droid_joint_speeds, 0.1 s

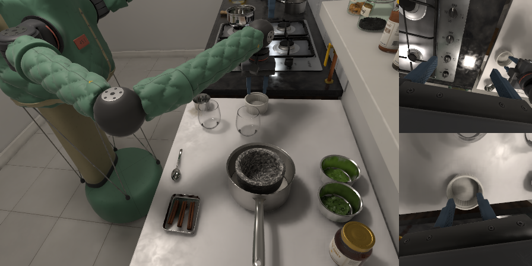R joints 86 34 -85 90 86 -92 140, 865 -130 967, 0 0 -100, -100 -9 0, 45. L joints 103 28 -90 78 -80 99 -129, 904 99 1177, 0 0 -100, 0 -100 0, 110. Torso joints 648. Camera 857 -945 1507, -20 71 -67, 98 18 -11

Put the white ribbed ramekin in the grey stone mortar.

[-0.03, 0.00, -0.01, -0.01, -0.03, 0.03, -0.01, 0.59, 0.00, 0.00, 0.00, 0.00, 0.00, 0.00, 0.00, 0.00, -0.001]
